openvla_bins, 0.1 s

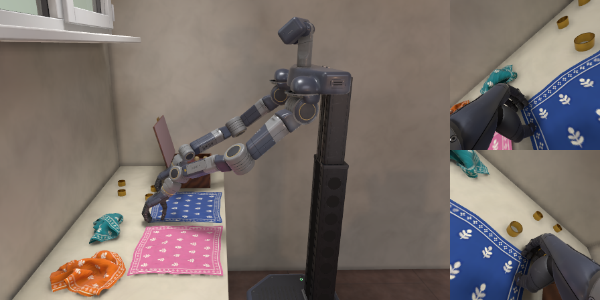R -307 215 1782, 0 96 29, -100 0 -2, 38, tips 15 20 124, 21 73 126, 4 74 125, -12 74 122, -27 76 109. L -302 297 1517, 0 96 29, 100 -1 2, 38, tips 15 -20 124, 21 -73 125, 4 -73 125, -12 -74 122, -27 -76 109. Base. Camera 1542, 0 -96 -29

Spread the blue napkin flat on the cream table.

128 129 128 128 128 128 101 128 128 128 128 128 128 128 128 128 128 128 128 128 128 128 128 128 128 128 128 128 100 128 128 128 128 128 128 128 128 128 128 128 128 128 128 128 128 128 128
